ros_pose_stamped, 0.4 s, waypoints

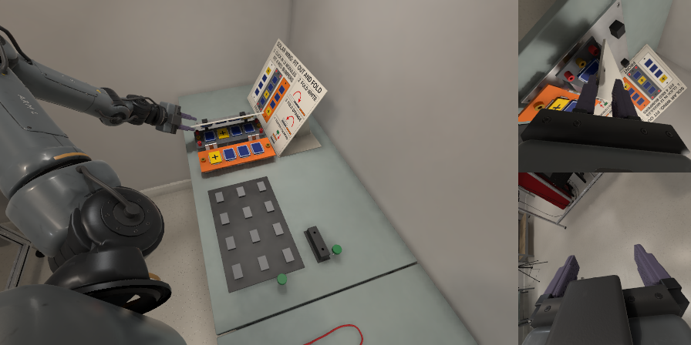R -416 -257 949, -78 -20 -59, 15 86 -49, 94. L 158 787 904, 67 32 -67, 44 56 70, 28. Base. Head 72 52. Camera 184 71 1461, 20 59 -78, 95 -32 0
right_pose: {position: {x: -0.4160, y: -0.2568, z: 0.9489}, orientation: {x: -0.177, y: -0.874, z: 0.197, w: 0.407}}
right_gripper: {position: 0.0940}
left_pose: {position: {x: 0.1580, y: 0.7871, z: 0.9044}, orientation: {x: 0.358, y: 0.841, z: 0.305, w: 0.266}}
left_gripper: {position: 0.0277}
base: {forward: 0.0000, left: 0.0000, turn_left: 0.000}
head: {pan: 1.248, tilt: 0.902}

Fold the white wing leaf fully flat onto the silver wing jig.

right_pose: {position: {x: -0.4164, y: -0.2568, z: 0.9494}, orientation: {x: -0.177, y: -0.874, z: 0.197, w: 0.408}}
left_pose: {position: {x: 0.1586, y: 0.7710, z: 0.8860}, orientation: {x: 0.473, y: 0.782, z: 0.342, w: 0.219}}
left_gripper: {position: 0.0276}
base: {forward: -0.0001, left: 0.0000, turn_left: 0.000}
